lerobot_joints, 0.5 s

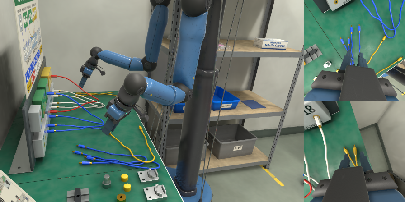R joints 24 0 102 7 -78 -15, 499 -371 68, 42 -6 -91, -15 -99 0, 34. L joints 35 -2 118 28 -108 -67, 421 335 145, 34 -31 -89, -67 -74 0, 24. Torso joints 737. Base. Camera 528 1146 613, -29 -87 -39, -96 28 7
{"right_j1.pos": 23.6, "right_j2.pos": 0.0, "right_j3.pos": 102.5, "right_j4.pos": 6.6, "right_j5.pos": -78.2, "right_j6.pos": -14.8, "right_grip.pos": 36, "left_j1.pos": 35.2, "left_j2.pos": -2.2, "left_j3.pos": 118.2, "left_j4.pos": 27.8, "left_j5.pos": -107.6, "left_j6.pos": -67.1, "left_grip.pos": 26, "t1.pos": 737.4, "forward.pos": 0.0, "left.pos": 0.0, "turn_left.pos": 0.0}

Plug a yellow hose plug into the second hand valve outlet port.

{"right_j1.pos": 23.2, "right_j2.pos": 0.1, "right_j3.pos": 100.5, "right_j4.pos": 6.0, "right_j5.pos": -76.7, "right_j6.pos": -14.3, "right_grip.pos": 36, "left_j1.pos": 35.2, "left_j2.pos": -2.2, "left_j3.pos": 118.2, "left_j4.pos": 27.8, "left_j5.pos": -107.6, "left_j6.pos": -67.1, "left_grip.pos": 26, "t1.pos": 737.4, "forward.pos": -0.1, "left.pos": 0.0, "turn_left.pos": 0.0}
